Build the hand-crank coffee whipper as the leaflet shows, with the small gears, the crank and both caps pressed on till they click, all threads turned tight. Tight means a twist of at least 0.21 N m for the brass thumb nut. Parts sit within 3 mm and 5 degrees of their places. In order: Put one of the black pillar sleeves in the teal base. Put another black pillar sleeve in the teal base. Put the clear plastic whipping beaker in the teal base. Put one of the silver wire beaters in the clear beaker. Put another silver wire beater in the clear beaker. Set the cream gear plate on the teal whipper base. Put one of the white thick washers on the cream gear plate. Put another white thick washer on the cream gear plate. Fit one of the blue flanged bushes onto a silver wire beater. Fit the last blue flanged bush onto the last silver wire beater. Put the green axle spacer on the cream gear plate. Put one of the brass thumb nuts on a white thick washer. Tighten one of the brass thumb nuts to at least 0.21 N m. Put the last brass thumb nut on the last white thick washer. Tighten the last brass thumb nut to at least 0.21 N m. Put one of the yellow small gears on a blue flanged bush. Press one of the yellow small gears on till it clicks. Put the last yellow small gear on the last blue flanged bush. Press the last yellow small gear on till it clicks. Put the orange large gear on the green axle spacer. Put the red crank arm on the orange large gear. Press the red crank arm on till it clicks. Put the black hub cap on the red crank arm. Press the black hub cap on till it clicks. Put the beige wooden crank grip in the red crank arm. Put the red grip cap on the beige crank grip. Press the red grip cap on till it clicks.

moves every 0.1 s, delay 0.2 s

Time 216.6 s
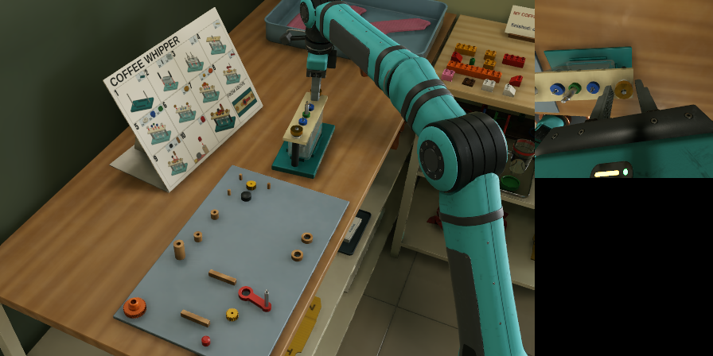C541 R533715577500600500515500599039

R491464468500494500500
R489478461500488500500
R486494453500484500500
R484502444500483500500
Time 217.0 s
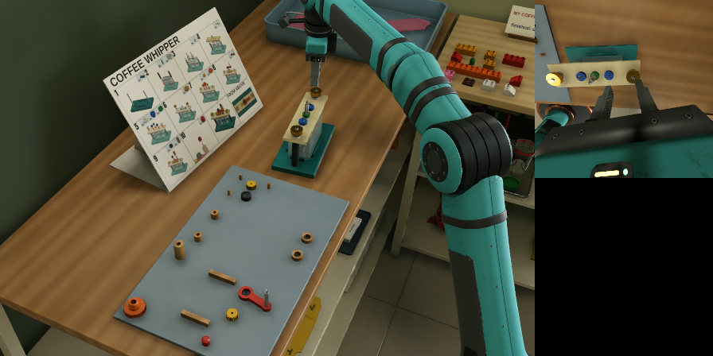C541 R531700570500600500513500599039

R482506439500483500500
R481508436500483500500
R481508437500484501500
R481508436500484501500
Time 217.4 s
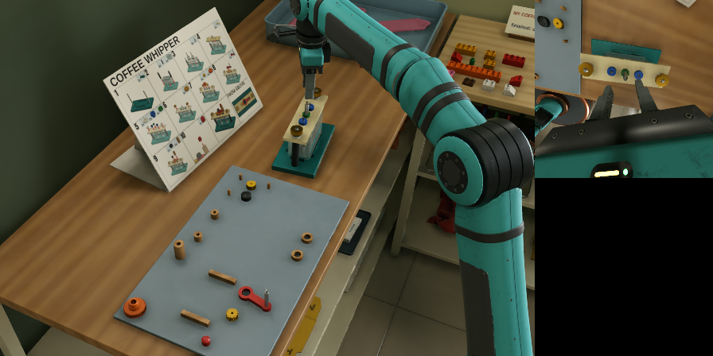C541 R525700553500600500493500600039

R482508436500484500500
R482508436500483500500
R481508437499484500500
R481508437499484500500
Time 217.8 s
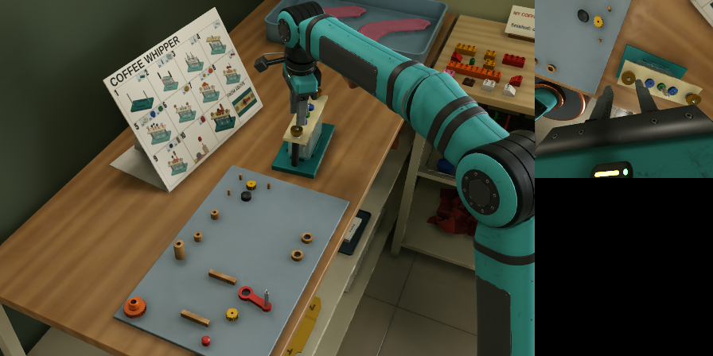C541 R518703531500600501474499596039

R481508437499484500500
R481508437500483500500
R481508437500484501500
R481508436500484501500
